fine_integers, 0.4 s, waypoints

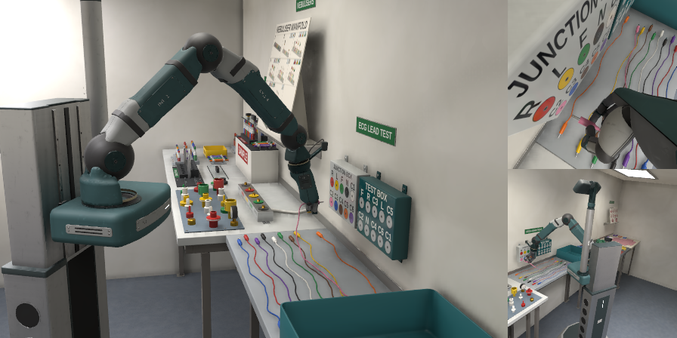R 492 416 125, -1 70 -71, 31 -68 -67, 1, tips 17 34 106, 19 55 108, 7 45 63. Base. Camera 652 -1091 575, -21 95 -22, 98 22 0
49180,41557,12480,-23383,-3725,-1345,75,1713,3448,10613,1859,5536,10824,654,4509,6316,0,0,0

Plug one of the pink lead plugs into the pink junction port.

50823,42106,12501,-23343,-3891,-1335,0,1765,4082,10313,1996,4868,10433,655,4550,6275,-9,0,2
